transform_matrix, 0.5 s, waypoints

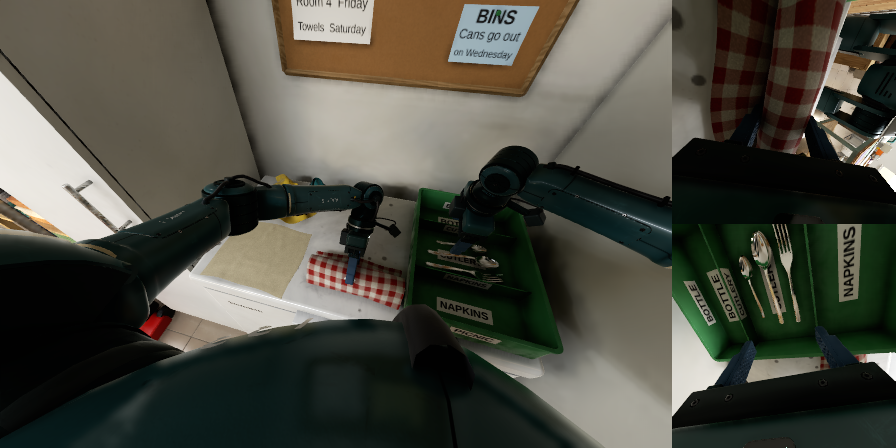R 518 -141 156, 21 -1 -98, -98 -2 -21, 83. L 404 77 35, -58 -2 -82, -82 -3 58, 57. Base. Camera 104 24 581, 62 20 -75, 31 -95 0
right matrix: 0.013 -0.977 0.212 0.518 -1.000 -0.016 -0.012 -0.141 0.015 -0.212 -0.977 0.156; gripper: 0.083
left matrix: 0.035 -0.816 -0.578 0.404 -0.999 -0.025 -0.024 0.077 0.005 0.578 -0.816 0.035; gripper: 0.057
base: 0.000 0.000 0.000

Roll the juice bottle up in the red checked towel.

right matrix: 0.013 -0.977 0.214 0.517 -1.000 -0.015 -0.011 -0.141 0.014 -0.214 -0.977 0.157
left matrix: 0.033 -0.817 -0.576 0.407 -0.999 -0.024 -0.024 0.077 0.005 0.576 -0.817 0.033; gripper: 0.048
